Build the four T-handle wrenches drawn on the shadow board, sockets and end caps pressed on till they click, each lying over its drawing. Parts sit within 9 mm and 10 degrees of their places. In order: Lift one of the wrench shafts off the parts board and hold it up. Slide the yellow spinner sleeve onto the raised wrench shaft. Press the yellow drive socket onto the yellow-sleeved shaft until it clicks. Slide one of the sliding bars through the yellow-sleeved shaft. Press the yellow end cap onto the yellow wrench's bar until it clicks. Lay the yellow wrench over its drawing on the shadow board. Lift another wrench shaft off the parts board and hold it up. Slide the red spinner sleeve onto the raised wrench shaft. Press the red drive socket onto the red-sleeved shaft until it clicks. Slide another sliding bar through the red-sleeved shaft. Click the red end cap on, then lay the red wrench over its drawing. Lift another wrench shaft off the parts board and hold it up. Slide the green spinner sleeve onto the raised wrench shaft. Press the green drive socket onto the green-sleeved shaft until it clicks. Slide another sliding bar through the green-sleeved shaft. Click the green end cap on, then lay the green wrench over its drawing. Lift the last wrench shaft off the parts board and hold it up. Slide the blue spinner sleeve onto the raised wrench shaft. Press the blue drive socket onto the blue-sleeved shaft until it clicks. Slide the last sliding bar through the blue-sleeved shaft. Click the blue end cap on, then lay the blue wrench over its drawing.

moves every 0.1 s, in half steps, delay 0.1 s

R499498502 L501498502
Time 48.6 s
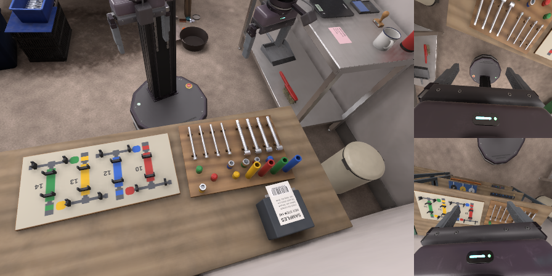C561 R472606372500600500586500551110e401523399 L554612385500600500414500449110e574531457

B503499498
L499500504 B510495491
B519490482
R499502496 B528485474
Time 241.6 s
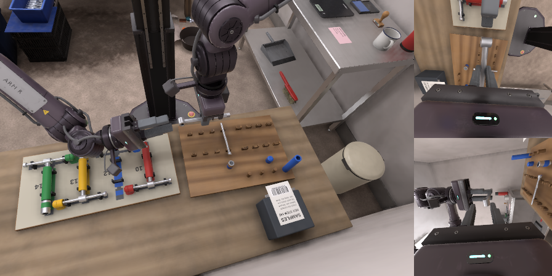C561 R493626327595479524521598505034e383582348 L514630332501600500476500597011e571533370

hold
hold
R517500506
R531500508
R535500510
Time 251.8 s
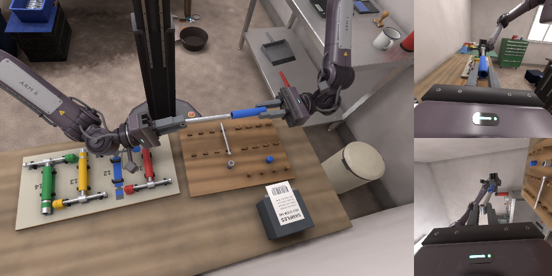C561 R502627329595479524520598505017e388584346 L551628341403500476476500597021e599569423

L465500493
L449496490
L433496488
L425496486
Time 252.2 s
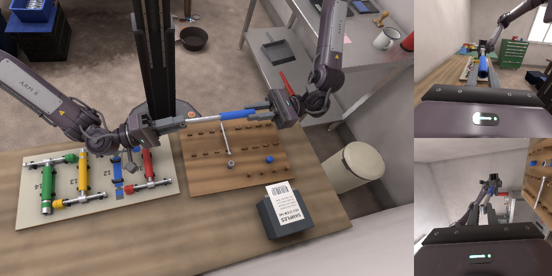C561 R502627329595479524520598505017e388584346 L544628339403499476476500597021e598572422

L424498483
L433498486
L445498489
L461498492
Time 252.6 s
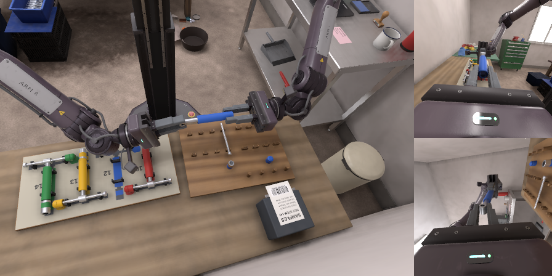C561 R502627329595479524521598505017e388584346 L527628335403499476476500597021e596576421

L474498498
L487498501
hold
hold
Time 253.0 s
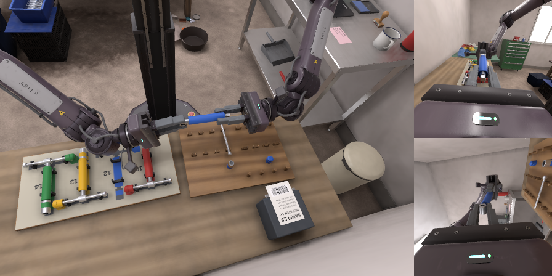C561 R502627329595479524521598505017e388584346 L522628334403499476476500597021e595578420

L498498501500500500512
hold
hold
hold
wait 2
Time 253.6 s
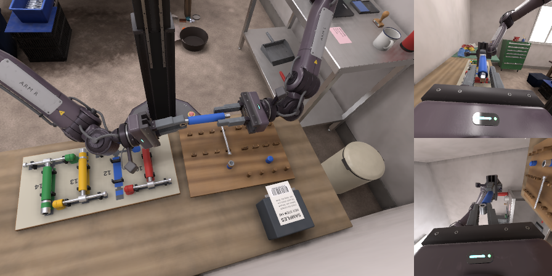C561 R502627329595479524520598505017e388584346 L522628334403499476476500597033e595578420

L503500503
L525500508
L546500513501500496500
L551508510503500486500
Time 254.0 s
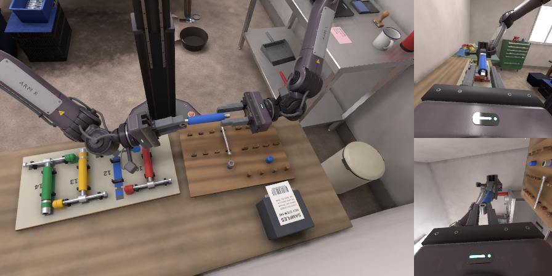C561 R502627329595479524520598505017e388584346 L526628335403499476476500597033e595578420

L543518502504500474500
L524532487510500457500
L508546475514500442500e509456461
L501550471517502432500e503462453
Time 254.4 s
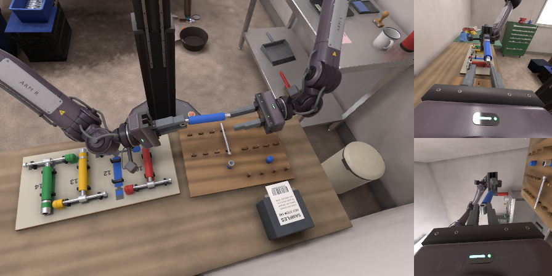C561 R502627329595479524520598505017e388584346 L534634334406525476475500597033e598571420

L503550472518500428500e496474448
L507550473518500428500
L511548474517500430500
L512548474517500430500
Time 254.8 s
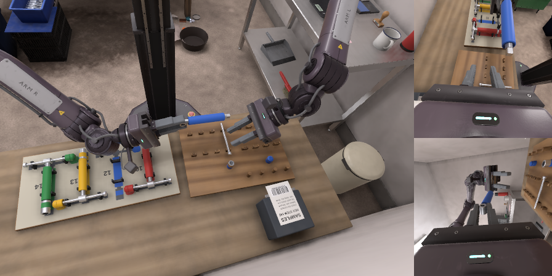C561 R502627329595479524520598505017e388584346 L535645327432572483476500597033e598564409

L513546472518500428500
L513540472517500430500
L512534476515500438500
L511530482510500449500
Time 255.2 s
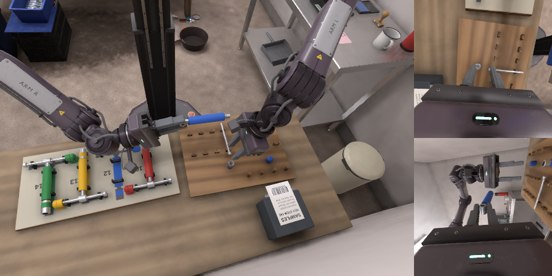C561 R502627329595479524520598505017e388584346 L539655321477597495476499597033e589562389

L507528487507500463500
L503528495505500481500e458502461
L500526502
L501516504
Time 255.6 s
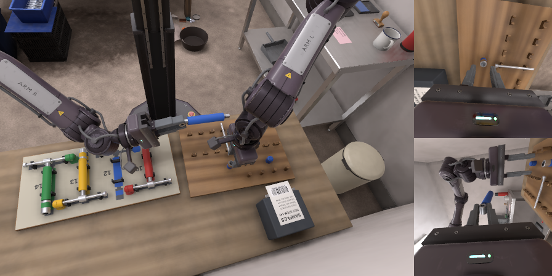C561 R502627329595479524521598505017e388584346 L540662318500600500476500597033e577562375

hold
hold
hold
L498514501
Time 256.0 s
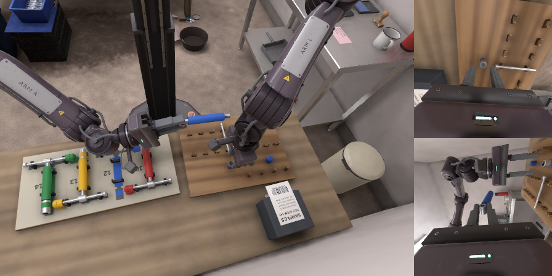C561 R502627329595479524520598505017e388584346 L540663318500600500476500597033e576563375

L497528503
L499530504
L500524502498498500500
L500518502
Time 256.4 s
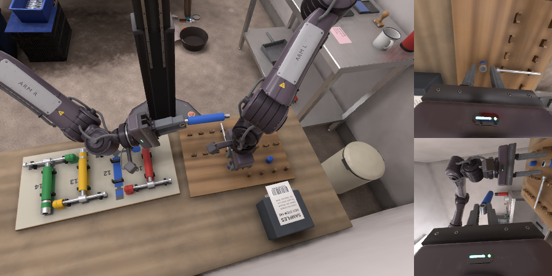C561 R502627329595479524520598505017e388584346 L540668318500600500476500597033e575566375

L500512502500500500467
L500508502
L499504504
hold
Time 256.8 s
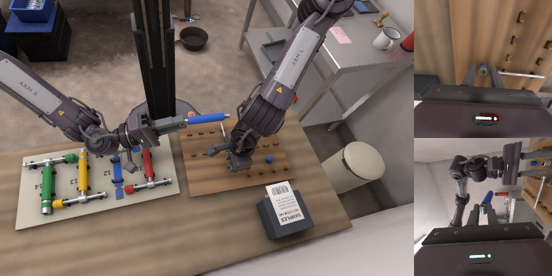C561 R502627329595479524520598505017e388584346 L540672318500600500476500597033e574567374

hold
hold
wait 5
L501498502
hold
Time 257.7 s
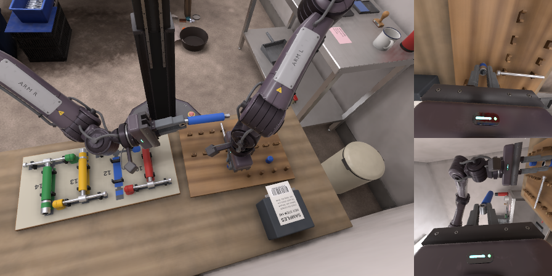C561 R502627329595479524520598505017e388584346 L540672318500600500476500597016e574567374

hold
hold
L501476504
L501456504497500505500
L502452511495500519500
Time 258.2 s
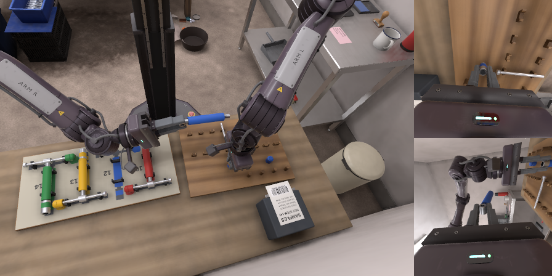C561 R502627329595479524520598505017e388584346 L541670319500600500476500597016e575567375

L502454517491500535500
L505456522488500549500
L506454526486500558500
L505452528485500562500
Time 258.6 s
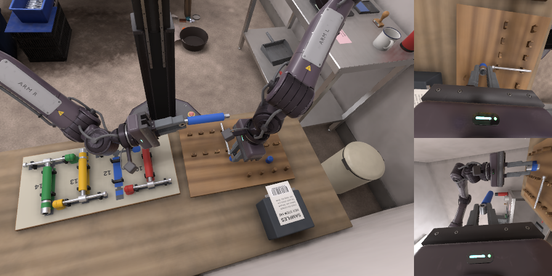C561 R502627329595479524521598505017e388584346 L541661321482598495476500597016e587564387

L508450527484500564500
L508448527484500564500e528496571
L508448527483500562500
L510446527483500562500
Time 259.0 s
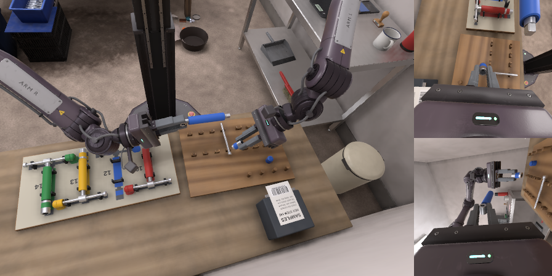C561 R502627329595479524520598505017e388584346 L543649327435574484475500597016e597563407

L511446530485500562500
L514444528485500560500
L514446528486500558500
L510454525488500551500
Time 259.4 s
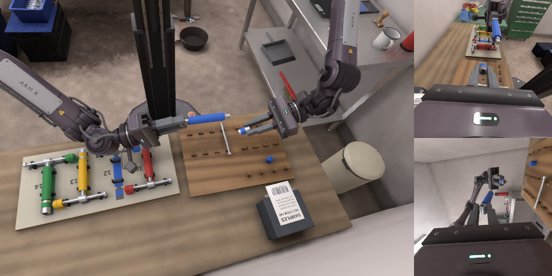C561 R502627329595479524520598505017e388584346 L546637333409535477475500597016e599566417

L505462520490500541500
L491472510493500529500
L477482503495500519500
L471490499498500510500
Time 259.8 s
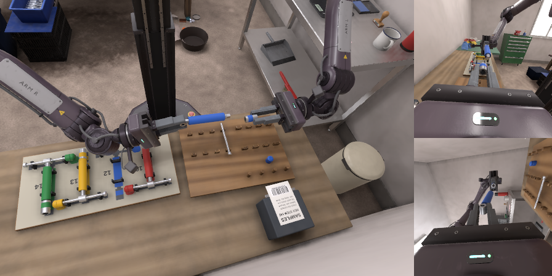C561 R502627329595479524520598505017e388584346 L548629337403503475475500597016e598571420

L474496498
L484498498
hold
hold
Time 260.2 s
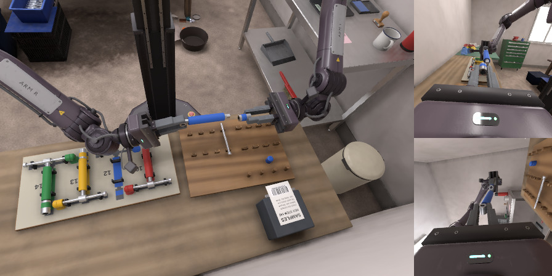C561 R502627329595479524520598505017e388584346 L543628336403499475475500597016e597574420

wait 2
L495498503
L493498502
L496498501
hold
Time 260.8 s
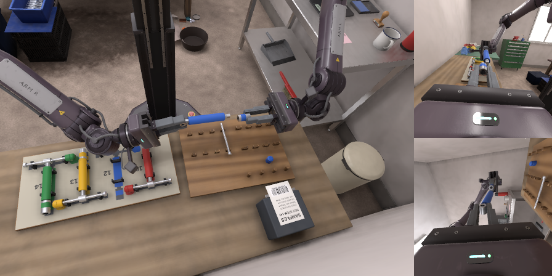C561 R502627329595479524520598505017e388584346 L543628336403499475475500597016e597574421

hold
hold
L493498504510500502500
L490498506521502505500
L488500507527502509500
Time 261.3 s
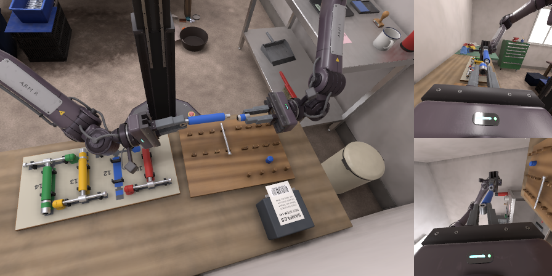C561 R502627329595479524520598505017e388584346 L542628336403499476476494597016e597574421

L488498505527500509500
L488498505527500507500
L490498506525500506500
L490500506523500506500
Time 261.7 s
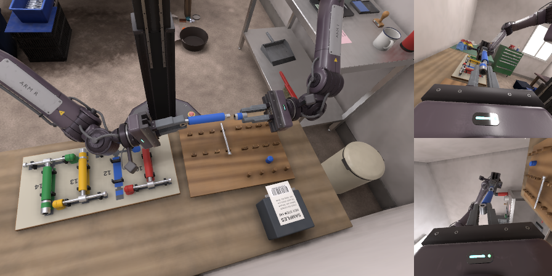C561 R502627329595479524520598505017e388584346 L540628337403498476477473594016e596576421

L490498506521500505500
L490498506517502504500
L491498504516502504500
L493498502514500503500
